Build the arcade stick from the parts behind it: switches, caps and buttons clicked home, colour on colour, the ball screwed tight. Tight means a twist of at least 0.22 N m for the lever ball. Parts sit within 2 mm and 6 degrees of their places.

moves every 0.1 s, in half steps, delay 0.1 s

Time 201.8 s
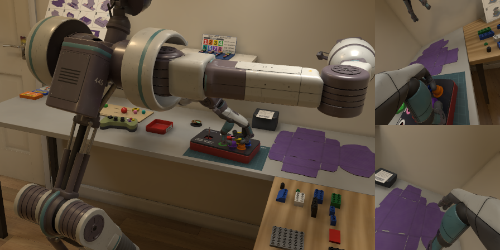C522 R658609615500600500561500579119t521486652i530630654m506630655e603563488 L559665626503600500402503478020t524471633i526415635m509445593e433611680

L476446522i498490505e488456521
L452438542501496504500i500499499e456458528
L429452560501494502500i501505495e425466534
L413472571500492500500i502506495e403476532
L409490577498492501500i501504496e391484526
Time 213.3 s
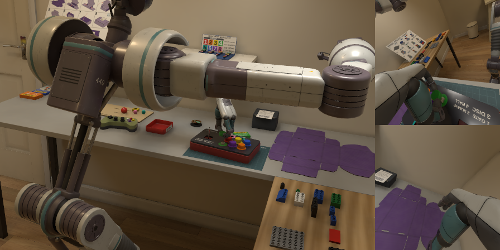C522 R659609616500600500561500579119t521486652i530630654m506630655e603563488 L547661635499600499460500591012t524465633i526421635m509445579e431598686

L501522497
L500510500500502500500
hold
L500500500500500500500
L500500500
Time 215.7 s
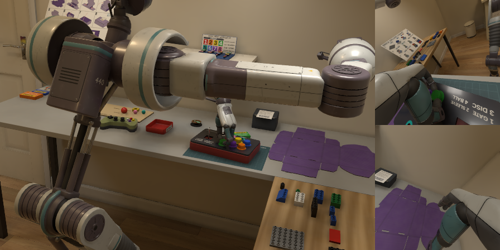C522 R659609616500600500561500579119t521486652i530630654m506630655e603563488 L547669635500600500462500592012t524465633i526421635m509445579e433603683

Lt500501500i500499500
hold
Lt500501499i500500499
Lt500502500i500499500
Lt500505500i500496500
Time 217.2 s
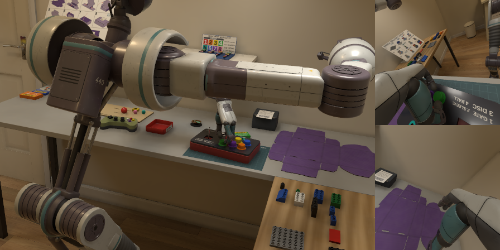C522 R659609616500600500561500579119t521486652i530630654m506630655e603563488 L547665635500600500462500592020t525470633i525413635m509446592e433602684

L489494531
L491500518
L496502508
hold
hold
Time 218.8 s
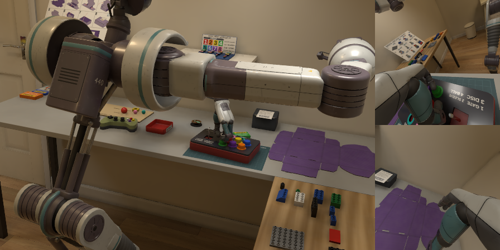C522 R658609615500600500561500579119t521486652i530630654m506630655e603563488 L545667640501600498462502592018t525470633i526416631m509446592e430603684

Li498495508
Li498495508
L496524508t499497500i499498505
L496514508t499499500i499497503
L492490509t500496499i500501502m500500499e494480508
L487456511504496501500t501493498i501505501m500500496e484464516
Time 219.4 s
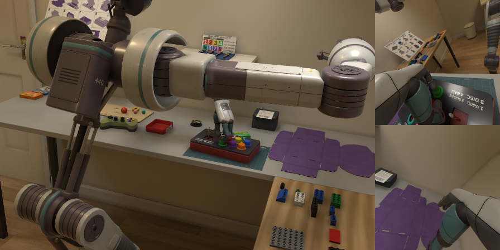C522 R659609615500600500561500579119t521486652i530630654m506630655e603563488 L545666640500600498461502592017t524468633i526415632m509446592e430603684

L467432523504490501500t501490497i501509498e460456525
L440430536502486499500t501491497i501509497m500500496e425460530
L414454552500484500500t499505502i499497502m500500504e396472528
L402476562498482501500e381482522
L398494568498480501500e375490516
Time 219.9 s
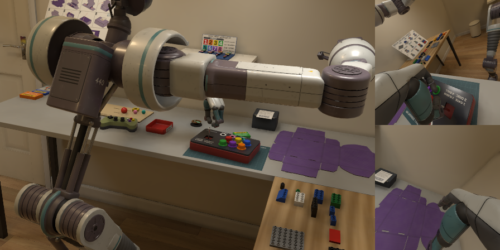C522 R659609616500600500561500579119t521486652i530630654m506630655e603563488 L532653649500600500452500588007t525462631i526421633m509446590e417594690

L398500568498480501500e375492510
L397500566500480500500e377492501
L396500564500480500500e381490495
L396500564500480500500e381490489
L397502566499480503500e388490485
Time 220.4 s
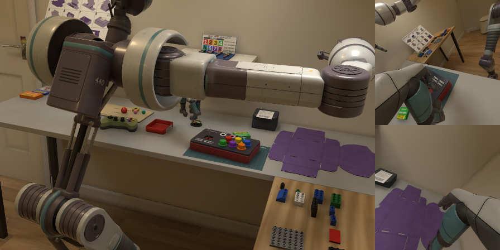C522 R659609616500600500561500579119t521486652i530630654m506630655e603563488 L506653665501600500438500578014t524467633i526418635m509446593e385592692

L398500568499482503500e387486479
L397502566499482503500e392486475
L396502564500480500500e394484470
L397500566500480500500e399482467
L398498568500480500500e405482463
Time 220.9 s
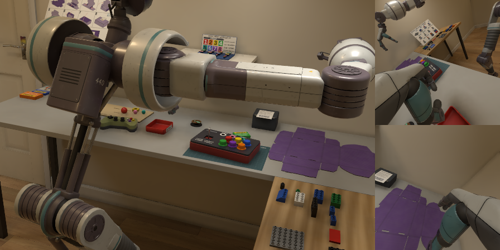C522 R659609616500600500561500579119t521486652i530630654m506630655e603563488 L481653682500600500425500567014t524467633i526418635m509446593e357589687

L397502566500480500500e412486460
L396504564501480502500e416484459
L397500566501480502500e420480458
L397498566500482500500e428482458
L397500566500482500500e432478458
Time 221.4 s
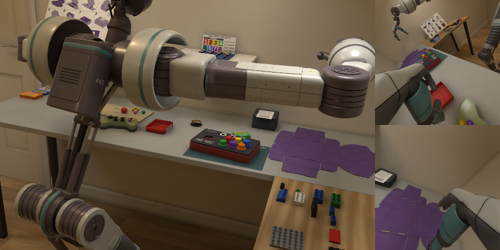C522 R659609616500600500561500579119t521486652i530630654m506630655e603563488 L455653698500600500415500553014t524467633i526418635m509446593e334584677

L396502564500480500500
L397502566501480502500
L397500566498480501500
L397500566500480500500
L397500566500480500500e460480466
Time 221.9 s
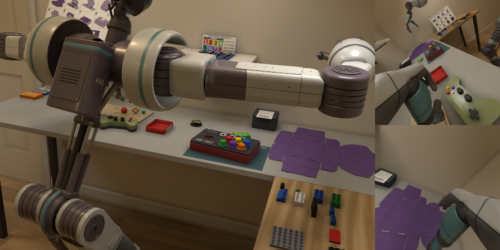C522 R659609616500600500561500579119t521486652i530630654m506630655e603563488 L432653713500600500408501540014t524467633i526418635m509446593e319580667

L397502566501480502500
L399500565501480502500
L396502564501480502500
L397500566500480500500
L397500566500480500500
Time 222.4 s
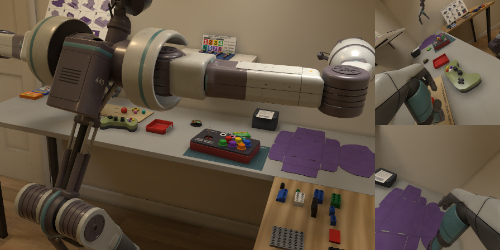C522 R659609616500600500561500579119t521486652i530630654m506630655e603563488 L403653732500600500402500521014t524467633i526418635m509446593e310577659

L398504563500482500500
L399506565503482501500e491490492
L404524561501480502500
L415548556501480502500
L435570541501482502500
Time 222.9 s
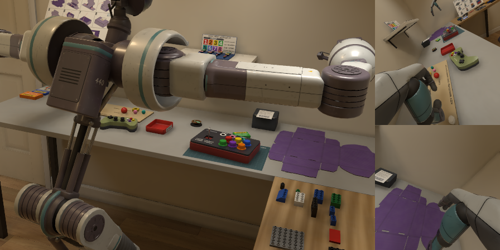C522 R659609616500600500561500579119t521486652i530630654m506630655e603563488 L379656747501600499400501505014t524467633i526418635m509446593e307575656

L460578527503486501500
L483566512503492501500
L495546504501496502500
L500526500
L500512500500498500500
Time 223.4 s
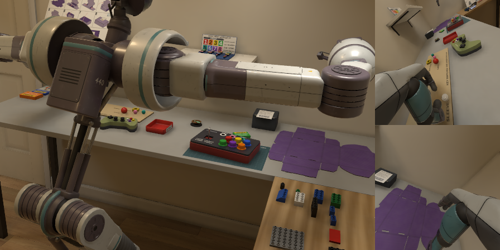C522 R659609616500600500561500579119t521486652i530630654m506630655e603563488 L371671753500600499400500496014t524467633i526418635m509446593e309580658

hold
hold
hold
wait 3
L501510491
L501520483
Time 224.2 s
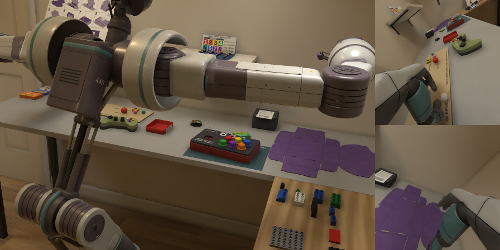C522 R659609616500600500561500579119t521486652i530630654m506630655e603563488 L371672752500600500400500495014t524467633i526418635m509446593e309580658

L500530481
L498530486
L500526492
L499518498
hold
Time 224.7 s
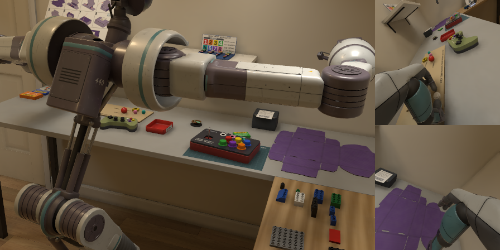C522 R659609616500600500561500579119t521486652i530630654m506630655e603563488 L371677749500600500400500495014t524467633i526418635m509446593e308581657

hold
hold
Lt500499500i500501500
Lt500495500i500505500
hold
Li500505500
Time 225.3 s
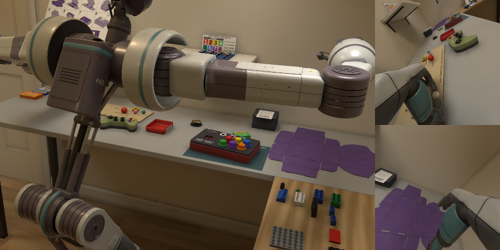C522 R659609616500600500561500579119t521486652i530630654m506630655e603563488 L371679749500600500400500495010t524464633i526421635m509446593e309582657

Li500505500
Lt500499500
Lt500501499i500501499
Lt501496497i501504497m500500497
Lt502491496i502508496m500501496
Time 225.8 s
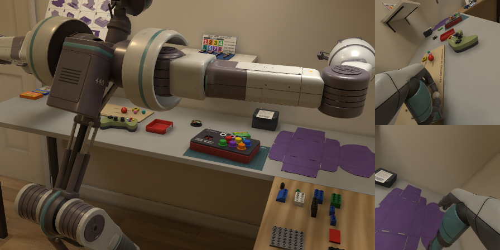C522 R659609616500600500561500579119t521486652i530630654m506630655e603563488 L371679749500600500400500495007t524463633i526425635m509446593e309582657

Lm500501496
Lt501490497i501510496m500500496
L502492499i501510496m500500496
L502480499t501490497m500500496
L501460497m500500496
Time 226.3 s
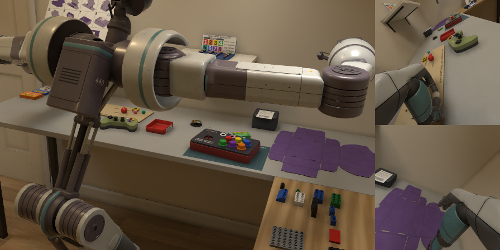C522 R659609616500600500561500579119t521486652i530630654m506630655e603563488 L371678749500600500400500495004t524461632i527426635m509446586e309582657

L503440497m500500496e486472488
L515418493
L531406486m500499497
L556414472
L578432461
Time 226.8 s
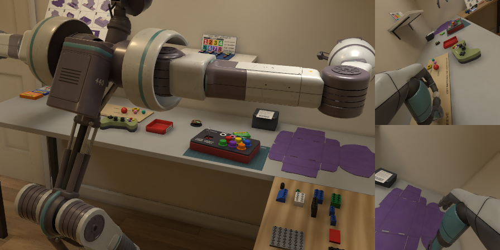C522 R659609616500600500561500579119t521486652i530630654m506630655e603563488 L375660747500600500400500495005t524461633i527426635m509446580e305576654

L598460452m500499498
L604482451500500500500
L610496449
L609500447e517500520
L609500447
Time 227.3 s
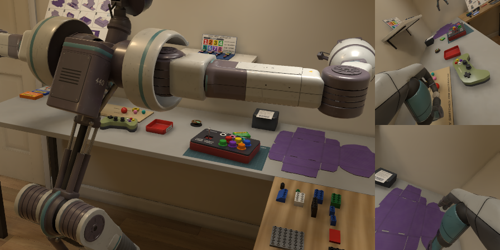C522 R659609616500600500561500579119t521486652i530630654m506630655e603563488 L400653735500600500400500495005t524461633i527426635m509444578e305574653

L610500449
L609502447
L609500447
L609500447500500500500
L610500449
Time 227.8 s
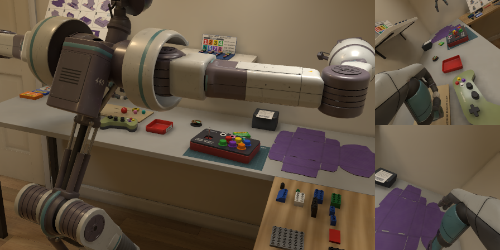C522 R659609616500600500561500579119t521486652i530630654m506630655e603563488 L427653722500600500400500495005t524461633i527426635m509444578e311577660

L610500449e549512543
L610500449
L609498447
L609500447
L609500447e569516546
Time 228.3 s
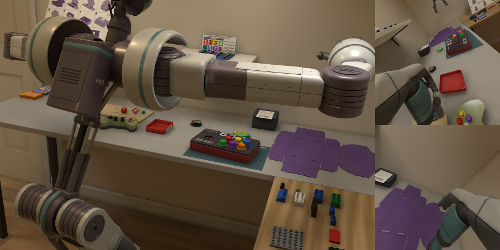C522 R659609616500600500561500579119t521486652i530630654m506630655e603563488 L454653708500600500400500495005t524461633i527426635m509444578e323581670

L609500447e575516546
L610500449e581516546
L609500447e583520543
L609500447e588520541
L609500447e594520538
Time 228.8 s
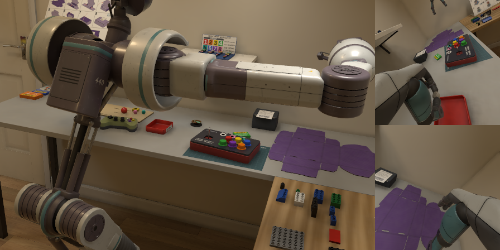C522 R659609616500600500561500579119t521486652i530630654m506630655e603563488 L482653695500600500400500495005t524461633i527426635m509444578e342585682

L610500449
L609498447502500499500
L609500447
L609500447e612516524
L610500449e611512520
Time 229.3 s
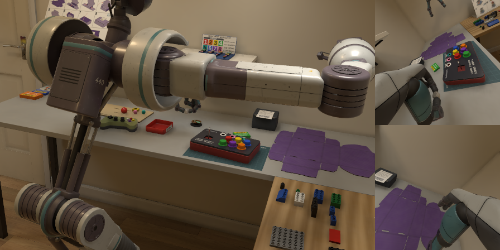C522 R659609616500600500561500579119t521486652i530630654m506630655e603563488 L509653682500600500400500495005t524461633i527426635m509444578e368591690

L609498447e613512513
L609500447e615516506
L607506448e613518500
L602522451e609524493
L593538456e599530488
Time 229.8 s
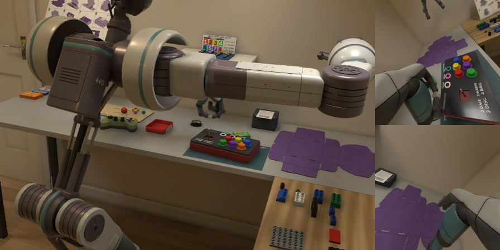C522 R659609616500600500561500579119t521486652i530630654m506630655e603563488 L536654669500600500400500496005t524461633i527426635m509444578e396594692

L570554468
L542562479
L517552493
L504536499
L498516501
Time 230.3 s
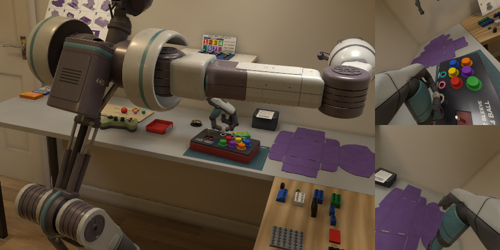C522 R659609616500600500561500579119t521486652i530630654m506630655e603563488 L549666662500600500400500496005t524461633i527426635m509444578e412602689

L498506501500500500500
L500500500
hold
hold
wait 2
L501506502
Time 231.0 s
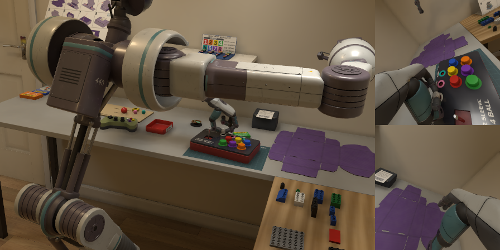C522 R659609616500600500561500579119t521486652i530630654m506630655e603563488 L549667662500600500400500496005t524461633i527426635m509444578e412604688

L503512503
L503512501
L501508502
L500506500
L500506500
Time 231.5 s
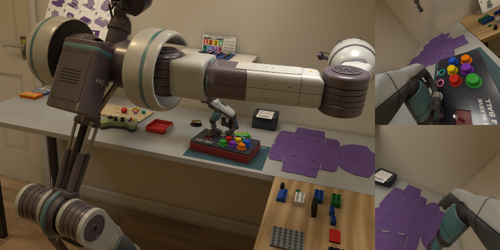C522 R659609616500600500561500579119t521486652i530630654m506630655e603563488 L549669663500600500400500496005t524461633i527426635m509444578e413605688

L500504500
hold
hold
L500502500
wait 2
Lt502495498i501505498
Lt500501500i500501500
Li500499500
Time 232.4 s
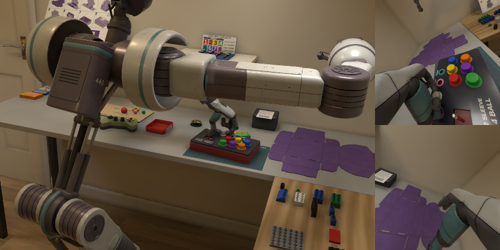C522 R659609616500600500561500579119t521486652i530630654m506630655e603563488 L549670663500600500400500496006t524461633i527426635m509444578e413605688

hold
Lt500500499i500499500
Lt500501499i500498500
Lt500505500i499495500
Li499494500
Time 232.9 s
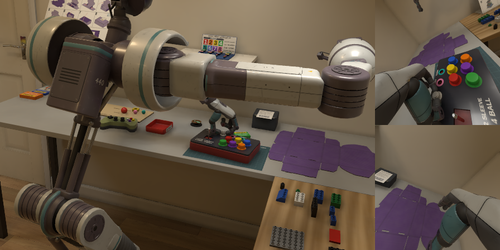C522 R659609616500600500561500579119t521486652i530630654m506630655e603563488 L549670663500600500400500496009t524464632i527424634m509444578e412605688

Li499495501
Lt500499500
Lt500498500
hold
L500496500
L500484500
L492476500m500500501
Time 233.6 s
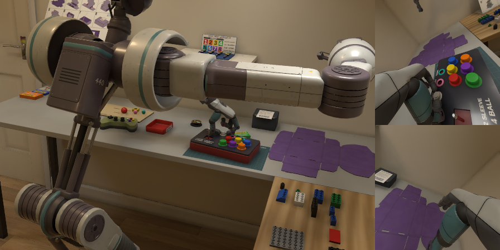C522 R659609616500600500561500579119t521486652i530630654m506630655e603563488 L549670663500600500400500496014t524466633i526419635m509444578e412605688

L479474500m500501507e480480508
L470484499m500502509
L474492498m500502509
L481502500m500500507
Lm499499505
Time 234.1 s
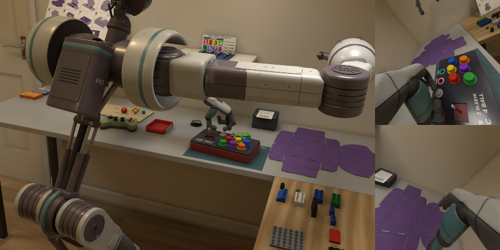C522 R659609616500600500561500579119t521486652i530630654m506630655e603563488 L544665662500600500400500496013t524466633i526419635m509447588e408602689

hold
Lm500500502
Lm500500501
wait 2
L499508498
L499516498
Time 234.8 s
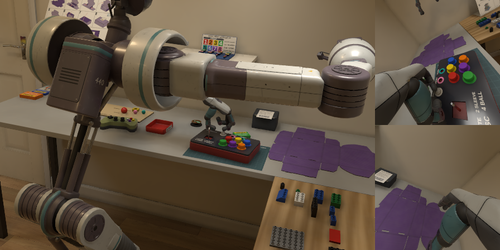C522 R659609616500600500561500579119t521486652i530630654m506630655e603563488 L544665663500600500400500496013t524466633i526418635m508446593e407602689

L500526500
L501532502
L498536501
L496536501i499497504
Li499496506
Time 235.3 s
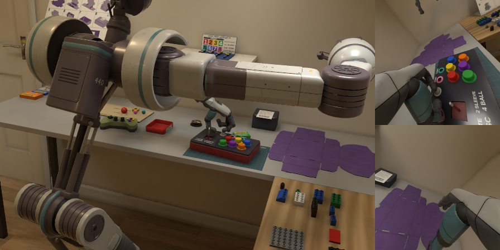C522 R658609615500600500561500579119t521486652i530630654m506630655e603563488 L544668663502600500400502496012t524466633i527421631m508446593e407604689

Lt500500501i498495507
hold
Li498493508
hold
L496528499i498491509
L496516499t500501500i497490509
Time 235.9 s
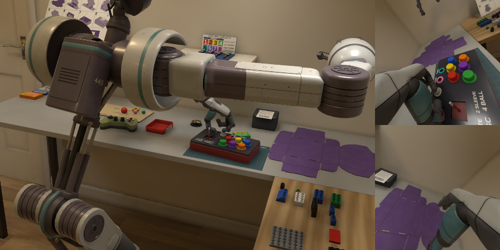C522 R658609615500600500561500579119t521486652i530630654m506630655e603563488 L544668663503600500400503495012t524466634i527421632m508446593e406605689

L494492500i497489509e504482507
L489462505502496506500i497488508e499466511
L477438522501492504500
L454426542501488502500i500499499
L428444558501486502500i502506495
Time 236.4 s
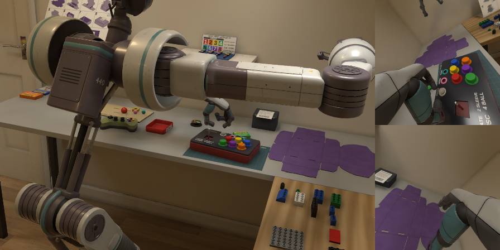C522 R659609616500600500561500579119t521486652i530630654m506630655e603563488 L542661664501600500400501493019t524467634i524410642m508446593e405600690

L413468571501484502500i502507495e410472507
L409488579499482503500i501505496e404478503
L410498581498482501500e405482496
L410502581500482500500e405486492
L409500579500484500500e408486487
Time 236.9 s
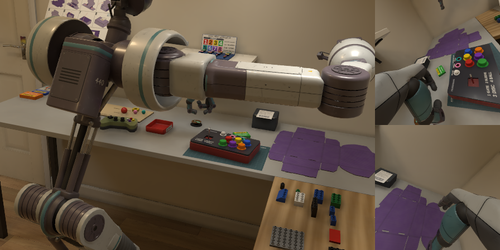C522 R659609616500600500561500579119t521486652i530630654m506630655e603563488 L522653681500600500402500479015t524467634i526417635m508446593e383594692

L407500577500484500500e411486484
L407498579500484500500e412484481
L409502579501482502500e421486481
L410502581501482502500e426486479
L409502579500484500500e428484477
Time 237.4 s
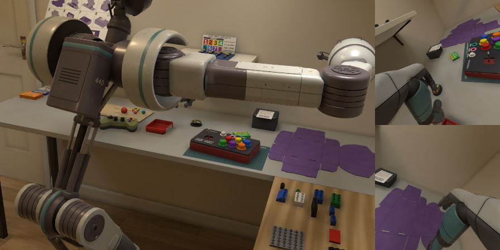C522 R659609616500600500561500579119t521486652i530630654m506630655e603563488 L497653703500600500407500464015t524467634i526417635m508446593e361590688

L407502579500484500500e429484474
L409500579500482500500e435484474
L409500579500482500500e440482475
L409500579500484500500
L409500579500484500500
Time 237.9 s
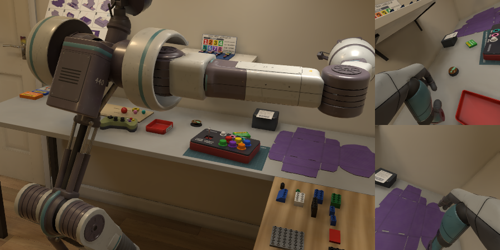C522 R659609616500600500561500579119t521486652i530630654m506630655e603563488 L474653723501600500413501451015t524467634i526417635m508446593e343586682

L409504579501482502500
L409510579500482500500
L416526572500484500500e469492482
L424550566500484500500
L446568548501484502500
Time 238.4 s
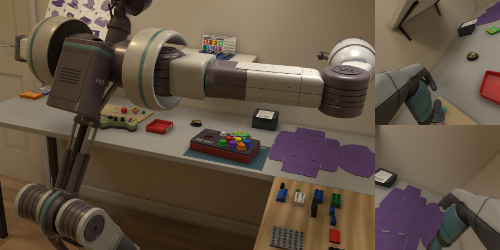C522 R659609616500600500561500579119t521486652i530630654m506630655e603563488 L454655741501600500420500440015t524467634i526417635m508446593e332584676

L466574532501486502500
L486562515
L495546504502496499500
L500524500502498499500
L499512498
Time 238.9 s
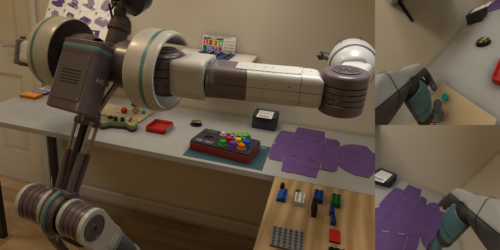C522 R659609616500600500561500579119t521486652i530630654m506630655e603563488 L446671748500600500426500432015t524467634i526417635m508446593e332588675

hold
hold
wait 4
L506508494
L511520488
L515530487
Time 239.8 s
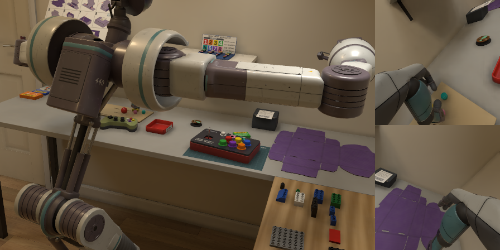C522 R659609616500600500561500579119t521486652i530630654m506630655e603563488 L446672748500600500426500432015t524467634i526417635m508446593e332589675

L512532490
L506528494
L501518497
L500508500
hold
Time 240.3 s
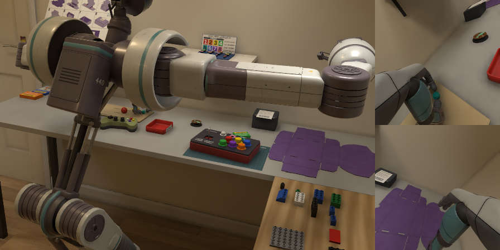C522 R659609616500600500561500579119t521486652i530630654m506630655e603563488 L449679745500600500426500432015t524467634i526417635m508446593e334592675

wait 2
Lt500499499i500503500
Lt501497499i501505500
hold
Lt500497500i500505500
Li500505500
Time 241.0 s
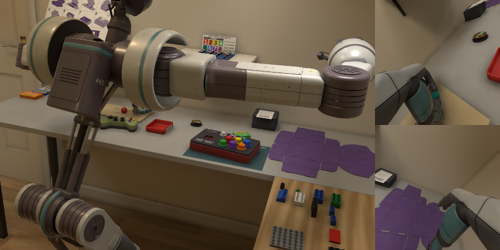C522 R659609616500600500561500579119t521486652i530630654m506630655e603563488 L449679745500600500426500432010t524464633i526421635m508446593e334592675

Lt500498500i501505500
Lt500502500i500501500
Lt501498499i501503498m500500499
Lt501493497i501506496m500500496
Lt501489496i501509495
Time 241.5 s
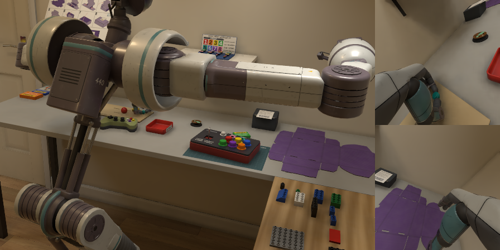C522 R659609616500600500561500579119t521486652i530630654m506630655e603563488 L449679745500600500426500432008t524464633i527425635m508446592e334592675

L500496500i501508496m500500496
L500486500t501490497i502510497m500500496
L501468497500502500500m500500496e496482501
L505450494500504500500i502510496m500500496e494476502
L521434485500508500500m500500496e497474505
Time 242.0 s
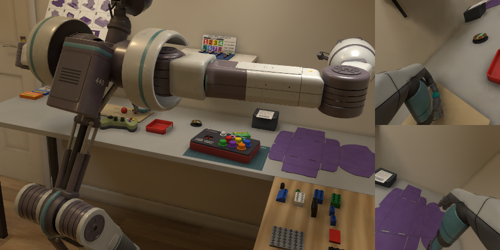C522 R659609616500600500561500579119t521486652i530630654m506630655e603563488 L449676745500600500426500433005t524461633i527427635m508446586e333591675

L544432465500514500500e507480510
L570440449500518500500m501500496e522488516
L587462435498520501500e536498522
L595484428498520501500e546508526
L598496425498518501500t502490496m500499499e553514528
